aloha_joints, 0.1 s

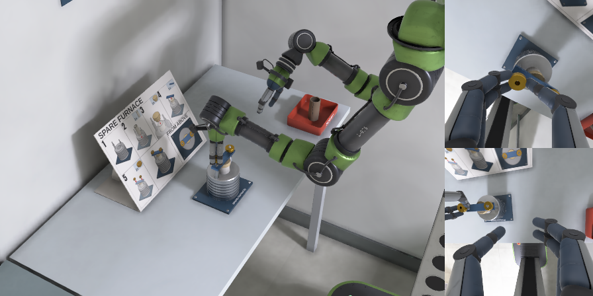R joints -10 6 115 42 -90 109, 540 -56 283, 31 11 -95, -4 -99 -13, 45, tips 0 -31 145, 12 31 146, -12 30 146. L joints -3 20 84 34 -85 118, 611 141 184, -1 3 -100, 40 -92 -3, 20, tips 0 18 144, 12 -19 146, -12 -18 146. Torso joints 819. Base. Camera -64 1462 1484, 34 -68 -65, -89 -45 1
[-0.044, 0.341, 1.458, 0.591, -1.484, 2.064, 0.16, 0.000, 0.018, 0.144, 0.012, -0.019, 0.146, -0.012, -0.018, 0.146, -0.180, 0.109, 2.001, 0.726, -1.570, 1.900, 0.35, 0.000, -0.031, 0.145, 0.012, 0.031, 0.146, -0.012, 0.030, 0.146, 0.819, 0.000, 0.000, 0.000]

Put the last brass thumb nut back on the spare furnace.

[-0.045, 0.339, 1.439, 0.591, -1.465, 2.052, 0.03, 0.000, 0.002, 0.138, 0.012, -0.003, 0.140, -0.012, -0.003, 0.140, -0.180, 0.109, 2.001, 0.727, -1.570, 1.900, 0.35, 0.000, -0.032, 0.145, 0.012, 0.031, 0.146, -0.012, 0.030, 0.146, 0.819, 0.000, 0.000, 0.000]
